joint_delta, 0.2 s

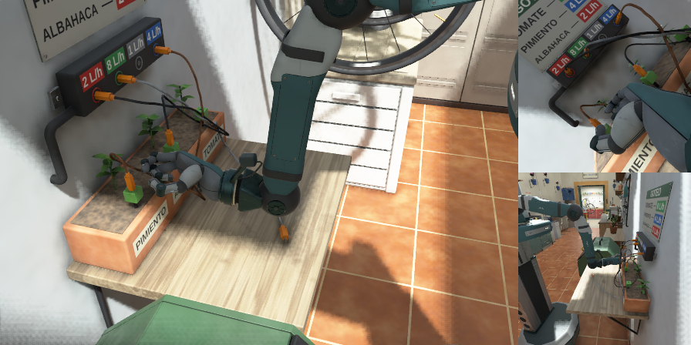R joints -15 92 81 -89 91, 680 201 144, 61 79 10, 79 -62 5, 16, tips 17 25 107, 17 69 108, 6 43 73. Torso joints 815. Base. Camera 218 724 619, 34 -74 -58, -91 -41 -2

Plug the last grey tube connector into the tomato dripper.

R504446625467440501t500500500i500500500m500500500 B500500500
